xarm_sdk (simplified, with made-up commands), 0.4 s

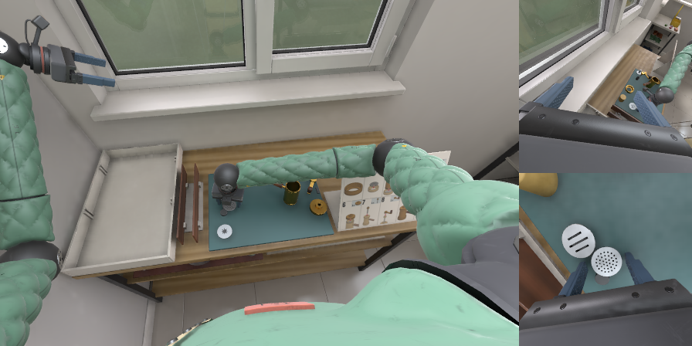R 611 -18 33, 11 5 -99, -35 -93 -9, 68. L 867 254 483, 28 -81 -51, -95 -31 -2, 110. Camera 138 -17 850, 58 -15 -80, -25 -97 0
right.set_servo_cartesian([611.1, -18.3, 32.5, -175.0, -4.7, -21.0])
right.set_gripper_position(525)
left.set_servo_cartesian([867.2, 254.2, 483.4, -177.8, -59.3, -73.8])
left.set_gripper_position(850)

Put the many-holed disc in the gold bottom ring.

right.set_servo_cartesian([610.8, -18.2, 27.0, -174.9, -4.7, -21.0])
left.set_servo_cartesian([867.1, 254.2, 483.4, -177.6, -59.3, -73.9])
